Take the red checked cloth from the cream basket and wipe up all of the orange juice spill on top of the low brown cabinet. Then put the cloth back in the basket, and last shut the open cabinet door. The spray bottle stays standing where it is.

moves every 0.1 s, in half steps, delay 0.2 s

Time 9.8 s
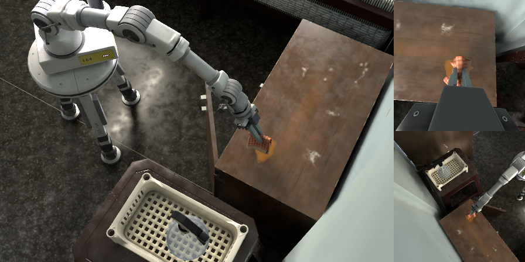C565 R548856409546585474450500413009e453758456

R500556500
R500546500
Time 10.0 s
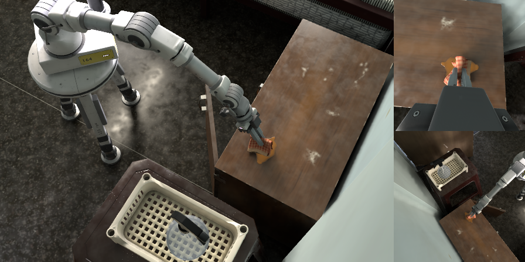C565 R549862409546585474450500413009e454761456

R500524500
R496516502
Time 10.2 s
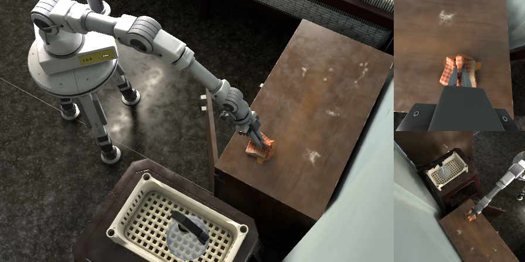C565 R550867409546585474450500413009e455766456

R496514502
hold
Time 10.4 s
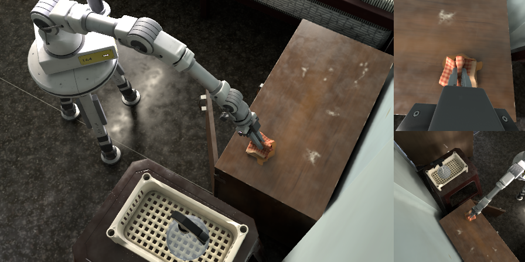C565 R550868409547584473450500413009e455768456

R496514500
R489510488
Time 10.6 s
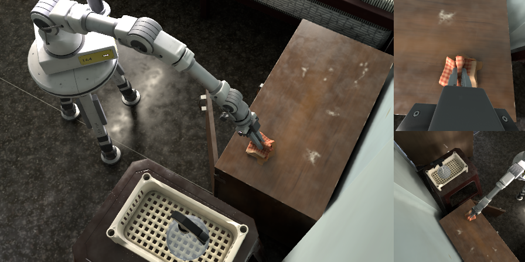C565 R550868409547584473450500413009e455768456

R484508472
R486508460
